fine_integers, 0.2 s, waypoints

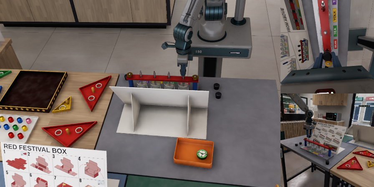R 456 -125 150, -1 0 -100, -100 -2 1, 28. Base. Camera 1677 3 1202, -69 -20 -69, -19 98 -10
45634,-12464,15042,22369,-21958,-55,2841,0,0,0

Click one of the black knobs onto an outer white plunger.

45641,-12461,14482,22376,-21954,-55,5,-4,-1,2
